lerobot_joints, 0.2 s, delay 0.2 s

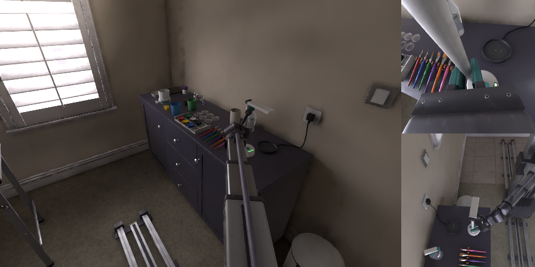R joints 40 129 129 -42 -36 -132, 625 -569 148, 37 -82 -44, -91 -41 0, 16. Torso joints 538. Camera 30 119 663, 71 -49 -52, -57 -82 0
{"j1.pos": 39.6, "j2.pos": 128.6, "j3.pos": 128.6, "j4.pos": -42.0, "j5.pos": -36.2, "j6.pos": -131.5, "grip.pos": 17, "t1.pos": 538.1}

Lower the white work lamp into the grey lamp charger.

{"j1.pos": 42.7, "j2.pos": 142.8, "j3.pos": 142.8, "j4.pos": -40.2, "j5.pos": -34.9, "j6.pos": -134.4, "grip.pos": 0, "t1.pos": 538.0}
